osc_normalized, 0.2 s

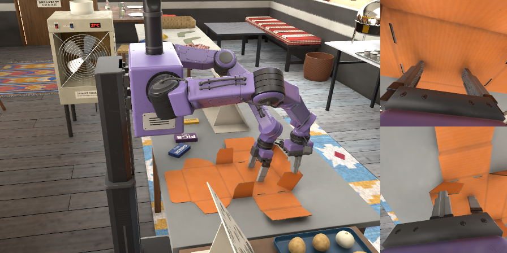R 535 -170 105, 0 0 -100, -100 -5 0, 0. L 433 -47 17, -20 -1 -98, 5 -100 0, 94. Base. Camera -44 -1211 842, 15 88 -45, 99 -16 1

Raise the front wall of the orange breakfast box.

[0.164, -0.010, -0.005, 0.002, -0.010, 0.000, 1.00, 0.000, 0.000, 0.000, 0.000, 0.000, 0.000, -1.00, 0.000, 0.000, 0.000]
